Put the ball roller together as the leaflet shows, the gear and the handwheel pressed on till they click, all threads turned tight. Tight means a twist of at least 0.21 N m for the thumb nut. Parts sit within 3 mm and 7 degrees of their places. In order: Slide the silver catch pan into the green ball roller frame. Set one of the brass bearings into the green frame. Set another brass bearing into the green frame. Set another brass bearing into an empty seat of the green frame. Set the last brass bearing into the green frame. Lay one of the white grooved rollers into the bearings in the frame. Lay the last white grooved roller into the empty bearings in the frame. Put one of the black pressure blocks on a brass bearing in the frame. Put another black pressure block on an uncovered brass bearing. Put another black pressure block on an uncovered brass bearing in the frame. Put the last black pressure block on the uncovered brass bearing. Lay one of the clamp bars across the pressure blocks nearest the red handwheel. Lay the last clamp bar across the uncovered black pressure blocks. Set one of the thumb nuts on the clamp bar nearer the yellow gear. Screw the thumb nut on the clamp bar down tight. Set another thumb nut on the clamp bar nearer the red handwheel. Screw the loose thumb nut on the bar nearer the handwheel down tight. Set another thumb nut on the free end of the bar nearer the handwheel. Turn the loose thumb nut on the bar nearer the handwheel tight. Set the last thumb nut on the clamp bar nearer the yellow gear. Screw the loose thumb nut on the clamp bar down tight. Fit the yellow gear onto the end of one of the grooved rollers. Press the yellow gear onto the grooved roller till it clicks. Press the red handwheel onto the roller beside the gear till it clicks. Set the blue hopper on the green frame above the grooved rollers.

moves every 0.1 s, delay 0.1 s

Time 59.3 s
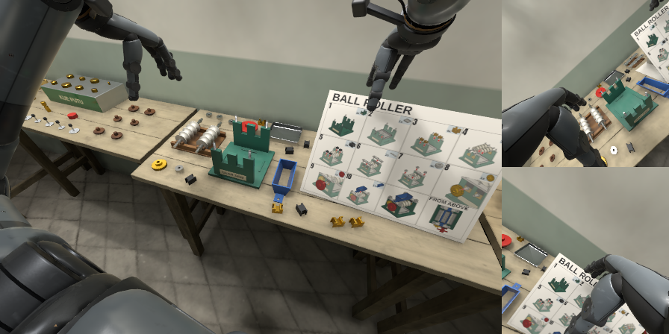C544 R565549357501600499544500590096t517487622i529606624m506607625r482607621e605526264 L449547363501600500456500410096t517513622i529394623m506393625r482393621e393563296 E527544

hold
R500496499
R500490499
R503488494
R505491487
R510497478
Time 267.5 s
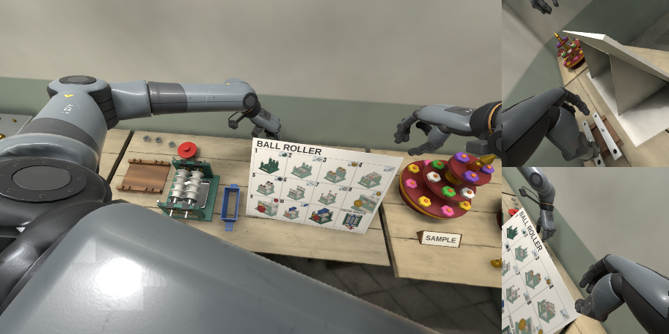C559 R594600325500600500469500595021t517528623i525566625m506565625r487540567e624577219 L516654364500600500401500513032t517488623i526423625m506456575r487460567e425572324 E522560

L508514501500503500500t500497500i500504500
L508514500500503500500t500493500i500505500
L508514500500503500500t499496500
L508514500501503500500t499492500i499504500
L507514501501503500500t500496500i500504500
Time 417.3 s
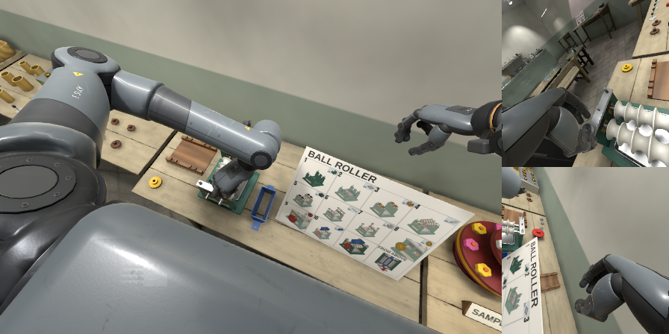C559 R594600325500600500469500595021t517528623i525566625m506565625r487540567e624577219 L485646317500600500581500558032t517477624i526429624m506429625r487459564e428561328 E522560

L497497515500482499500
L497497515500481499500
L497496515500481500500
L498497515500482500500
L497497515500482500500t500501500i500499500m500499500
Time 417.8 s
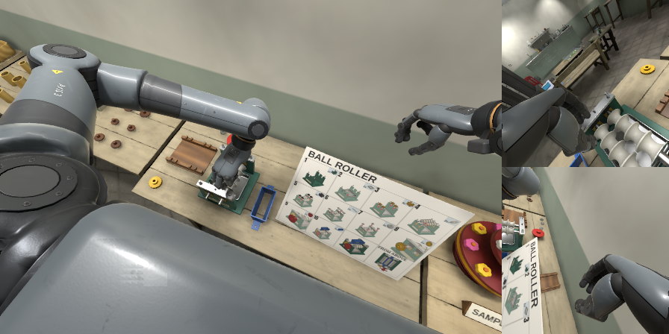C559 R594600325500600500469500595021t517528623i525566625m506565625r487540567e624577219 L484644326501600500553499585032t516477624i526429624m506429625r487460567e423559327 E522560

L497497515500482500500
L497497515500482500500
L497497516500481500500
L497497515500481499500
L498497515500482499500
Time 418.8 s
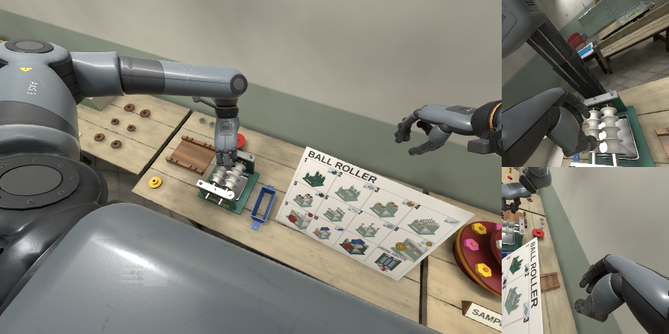C559 R594600325500600500469500595021t517528623i525566625m506565625r487540567e624577219 L480642343500600500485500599034t516479624i526428625m506428625r487460567e416556323 E522560

L497499516500481499500
L497499516500482499500i500499500m500499500
L498500515500482500500
L498501515500482500500
L497501515501482500500
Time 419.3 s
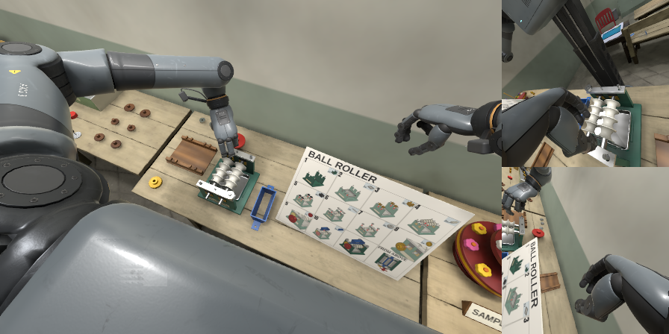C559 R594600325500600500469500595021t517528623i525566625m506565625r487540567e624577219 L479642352500600500451500587036t516479624i526427625m506427625r487460567e413555321 E522560

L497501515501482500500t501501500
L497502515500481500500e496496498
L498502515500481499500
L498502516500482499500
L498503515500482500500i500499500m500499500
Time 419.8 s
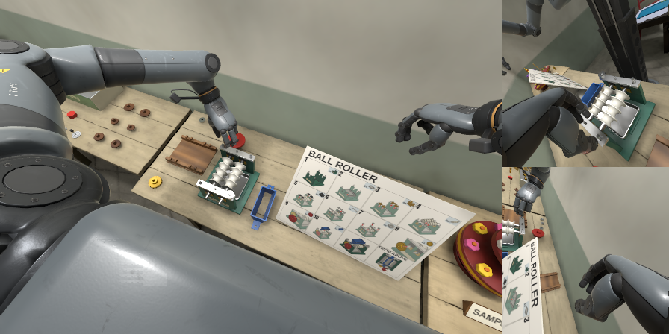C559 R594599325500600500469500595021t517528623i525566625m506565625r487540567e624577219 L477642360500600500424501565036t517480624i526427625m506427625r487460567e411554320 E522560

L497504515500481500500
L497504515501481500500
L498504515501482500500
L498504514500482500500t500501500
L497505514500481500500
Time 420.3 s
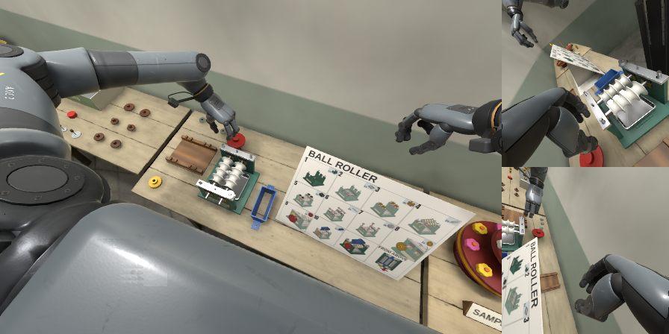C559 R594599325500600500469500595021t517528623i525566625m506565625r487540567e624577219 L476644368500600500407500537037t517480624i526426625m506426625r487460567e409554318 E522560

L497505515501482500500e497498498
L498505514501482499500e499497500
L498505514500481499500m500499500
L498506514500481500500
L498506514501482500500
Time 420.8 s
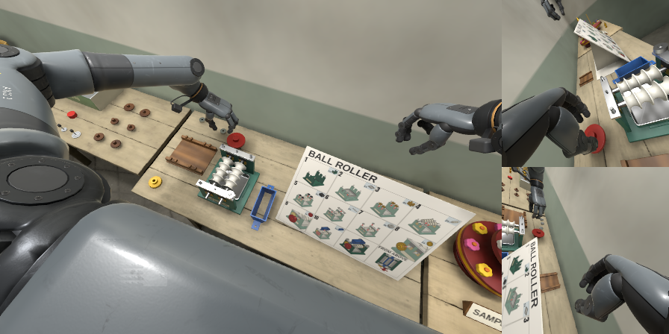C559 R594599325500600500469500595021t517528623i525566625m506565625r487540567e624577219 L475648377500600500400500499038t517480624i526426625m506425625r487460567e408554317 E522560

L498506514501482500500
L497507514500482500500t500501500i500499500
L498507514500482500500
L498507514500481500500
L498507514501481500500e505494505
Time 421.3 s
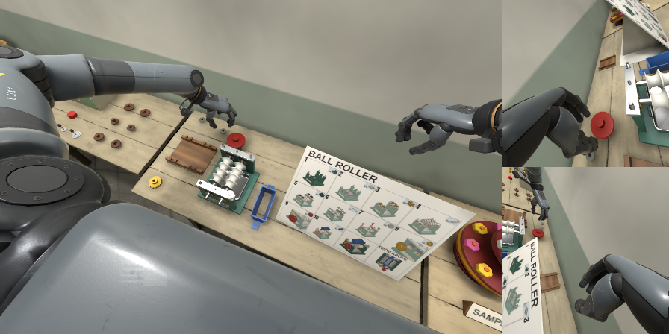C559 R594599325500600500469500595021t517528623i525566625m506565625r487540567e624577219 L473652385500600499407500464040t517481624i526425625m506425625r487460567e408554318 E522560

L498508513501481500500
L497508513501481500500
L497509513500481500500
L498508514500482500500e504504502
L498508513501482500500t500501500i500499500m500499500e498519497
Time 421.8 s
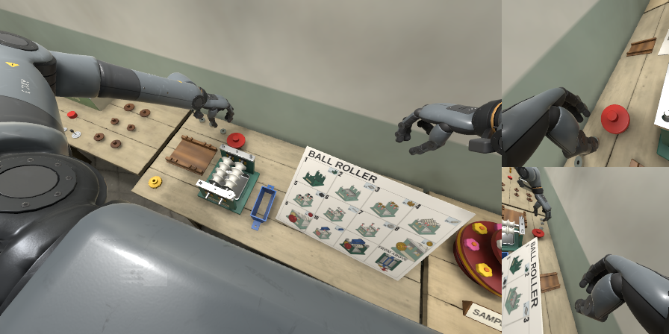C559 R594600325500600500469500595021t517528623i525566625m506565625r487540567e624577219 L472657392500600500424500435040t517481624i526425625m506425625r487460567e411552320 E522560

L498510512501482500500e494528491
L498511512501481500500
L496511512501480500500
L497511512501481500500
L498512511501481500500
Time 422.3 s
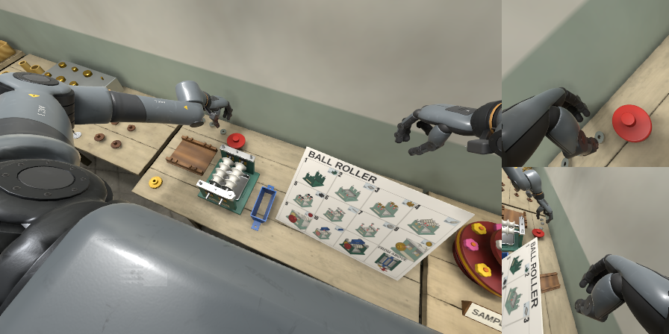C559 R594600325500600500469500595021t517528623i525566625m506565625r487540567e624577219 L471662397500600500449500414041t517482624i526424625m506424625r487460567e410568316 E522560

L499513509501481500500
L498514507501481500500
L499514505500482500500
L500514503500487500500
L500513502501493500500
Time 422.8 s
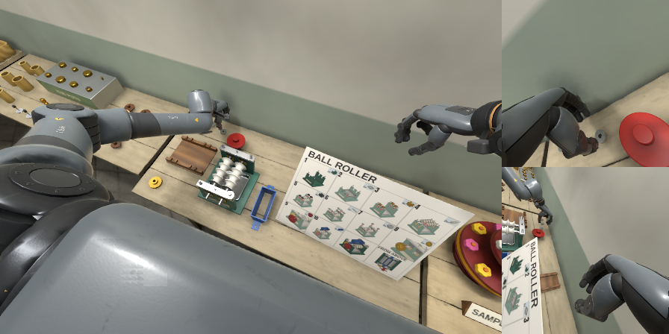C559 R594600325500600500469500595021t517528623i525566625m506565625r487540567e624577219 L470671401500600500480500402041t517482624i526424625m506424625r487460567e415580314 E522560

L500510500501497500500
hold
L500500500500500500500
hold
hold
L499509499500499500500
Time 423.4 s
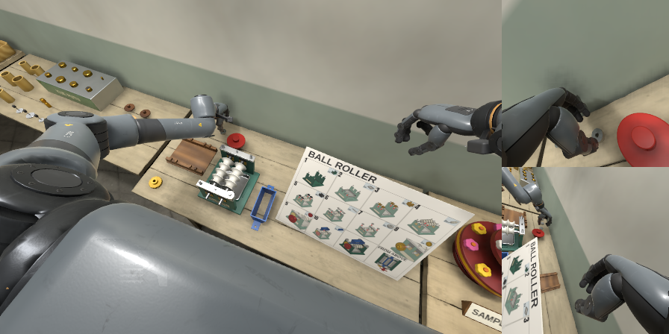C559 R594600325500600500469500595021t517528623i525566625m506565625r487540567e624577219 L470673401500600500482500402041t517482624i526424625m506424625r487460567e416582313 E522560

L498517499t500499500i500501500m500501500
L499521499500499500500
L500520500t500497500i500503500m500503500
L500515500t500496499i500501500m500502499
L500509500t500491499i500503500m500504499r500500498
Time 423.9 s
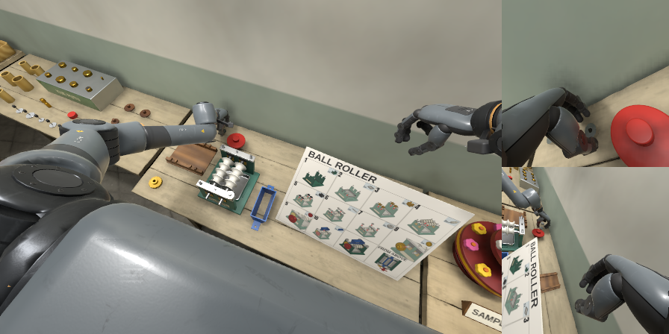C559 R594600325500600500469500595021t517528623i525566625m506565625r487540567e624577219 L470682401500600500483500401037t517480624i526426625m506426625r487460567e421588312 E522560

L500504500t500499500i500501500m500501500r500499500
Lt500502500r500500501
Lr500500501
Lt500498500i500502500m500502500
L500500500t500496500i500505500m500505500
